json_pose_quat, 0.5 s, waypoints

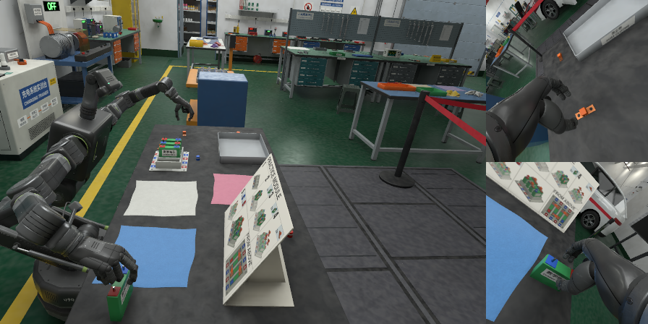R 447 -782 893, 21 -1 -98, 98 -5 21, 46, tips 15 16 124, 24 77 125, 7 77 125, -10 40 66, -22 39 59. L 477 449 901, 0 -1 -100, -99 -12 0, 49, tips 15 -15 124, 24 -79 125, 6 -79 125, -10 -41 66, -21 -39 59. Base. Camera 675 -1367 1513, 9 90 -44, 100 -6 8
{"right": {"position": [0.447, -0.782, 0.893], "rotation": [0.075, 0.719, 0.687, 0.073], "gripper": 0.046, "thumb": [0.015, 0.016, 0.124], "index": [0.024, 0.077, 0.125], "middle": [0.007, 0.077, 0.125], "ring": [-0.010, 0.040, 0.066], "little": [-0.022, 0.039, 0.059]}, "left": {"position": [0.477, 0.449, 0.901], "rotation": [0.002, 0.750, -0.662, 0.001], "gripper": 0.049, "thumb": [0.015, -0.015, 0.124], "index": [0.024, -0.079, 0.125], "middle": [0.006, -0.079, 0.125], "ring": [-0.010, -0.041, 0.066], "little": [-0.021, -0.039, 0.059]}, "base": [0.000, 0.000, 0.000]}

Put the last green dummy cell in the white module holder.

{"right": {"position": [0.448, -0.782, 0.875], "rotation": [0.075, 0.719, 0.687, 0.074], "gripper": 0.044, "thumb": [0.015, 0.017, 0.124], "index": [0.024, 0.076, 0.125], "middle": [0.007, 0.075, 0.125], "little": [-0.021, 0.039, 0.059]}, "left": {"rotation": [0.003, 0.750, -0.662, 0.002], "ring": [-0.010, -0.041, 0.065]}}
